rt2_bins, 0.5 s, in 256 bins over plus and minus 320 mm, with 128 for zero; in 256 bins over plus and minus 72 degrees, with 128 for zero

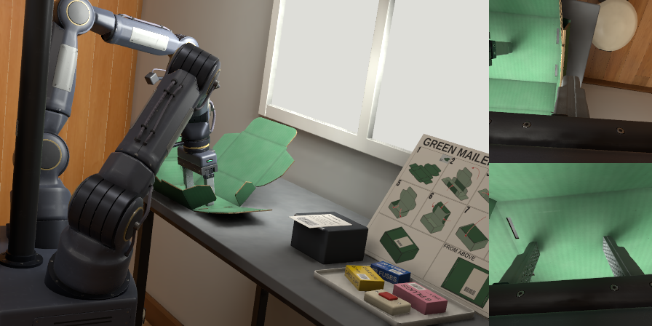R 452 153 16, 21 2 -98, -9 100 0, 80. L 444 321 137, 0 0 -100, -10 100 0, 0. Base. Camera -486 -1507 524, 53 82 -21, 85 -51 13

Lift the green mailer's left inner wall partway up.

0 128 128 128 128 128 128 69 128 135 132 128 128 102 162 128 128 128
